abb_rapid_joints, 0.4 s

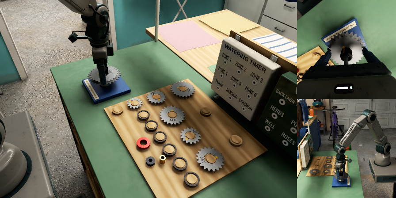R joints -40 26 -10 111 6 44 51, 460 245 940, 0 -1 -100, 41 91 0, 102. Torso joints 517. Base. Camera 230 -464 1461, 39 63 -67, 86 -51 1
MoveAbsJ [-39.9,26.3,-10.2,110.6,5.9,43.5,50.5], vmax, fine, tool0;
g_MoveTo 102.1;
Set_torso [516.6];
Set_base [0.0,0.0,0.0];

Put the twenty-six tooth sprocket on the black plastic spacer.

g_MoveTo 110.0;
